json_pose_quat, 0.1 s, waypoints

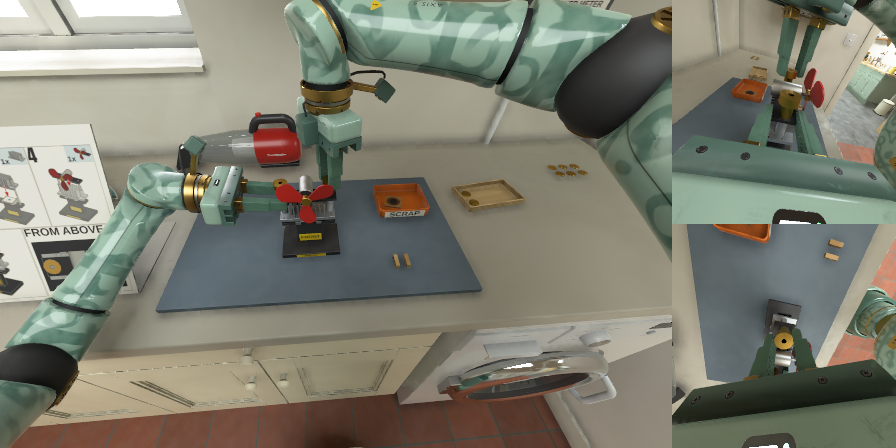R 519 -24 1092, 0 -1 -100, -90 -43 0, 24. L 519 65 1053, 1 -99 -14, -100 -1 1, 32. Base. Head -5 46. Camera 156 -6 1351, 69 -6 -72, -8 -100 0
{"right": {"position": [0.519, -0.024, 1.092], "rotation": [0.002, 0.846, -0.533, 0.002], "gripper": 0.024}, "left": {"position": [0.519, 0.065, 1.053], "rotation": [0.465, 0.538, -0.529, 0.463], "gripper": 0.032}, "base": [0.000, 0.000, 0.000], "head": [-0.080, 0.802]}

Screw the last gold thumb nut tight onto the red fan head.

{"right": {"position": [0.518, -0.024, 1.092], "rotation": [0.000, 0.587, -0.809, 0.004], "gripper": 0.000}, "left": {"position": [0.519, 0.066, 1.054], "rotation": [0.465, 0.538, -0.529, 0.462], "gripper": 0.000}, "head": [-0.074, 0.799]}
